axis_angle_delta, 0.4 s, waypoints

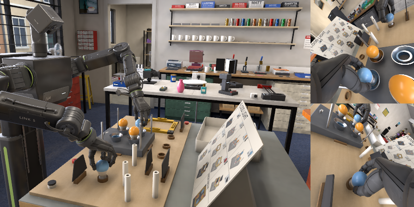R 522 -319 69, 0 0 -100, 64 77 0, 38, tips 13 14 104, 21 64 105, 5 65 106, -8 36 47, -18 35 43. L 550 8 111, -1 2 -100, -74 67 2, 37, tips 13 -15 104, 20 -65 105, 5 -65 105, -8 -33 50, -18 -33 45. Base. Camera 860 -964 476, -23 94 -26, 97 25 3

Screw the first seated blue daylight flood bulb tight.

right position: 0.0 0.0 0.0; gripper: 2.3; thumb: 0.2 1.6 -0.3; index: -0.1 -0.8 -0.1; middle: 0.0 -0.7 -0.1; ring: 0.0 -0.1 0.1; little: 0.0 0.0 0.0
left position: 0.2 0.0 0.0; rotation: -0.02 0.00 -1.00 51.6; gripper: 2.3; thumb: 0.1 -1.2 -0.2; index: -0.1 0.7 -0.1; middle: 0.0 0.9 -0.1; ring: 0.0 -0.1 -0.2; little: 0.0 -0.1 -0.1
base: 0.0 0.0 0.0
